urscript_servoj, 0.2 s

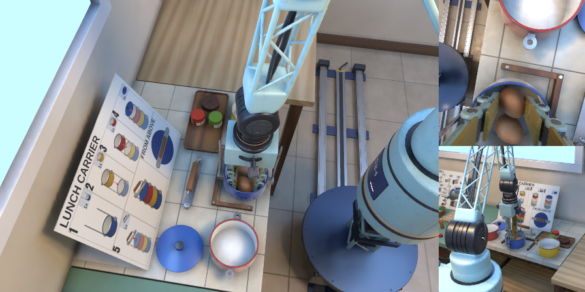R joints -12 35 138 1 6 -81, 528 108 887, 0 0 -100, 100 4 0, 45. Torso joints 156. Camera 542 559 1836, 7 -50 -86, -99 -15 1
servoj([-0.2123, 0.6175, 2.4155, 0.0095, 0.1068, -1.4087])
rq_move(189)
set_torso([0.156])

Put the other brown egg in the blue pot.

rq_move(168)
